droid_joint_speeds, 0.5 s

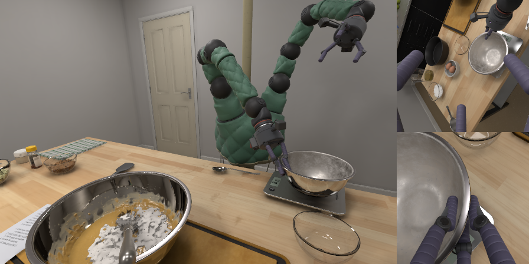R joints 5 -18 92 62 61 -11 76, 610 -204 1003, 73 0 -68, 30 -90 32, 15. L joints -9 -3 17 97 37 46 75, 525 30 1339, 36 -74 -58, -92 -18 -34, 102. Torso joints 301. Camera 1083 -587 1311, -93 23 -29, 26 96 -5

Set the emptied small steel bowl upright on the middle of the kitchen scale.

[0.01, 0.06, -0.03, 0.01, -0.21, -0.02, 0.20, 1.00, 0.00, 0.00, 0.00, 0.00, 0.00, 0.00, 0.00, 0.00, 0.000]
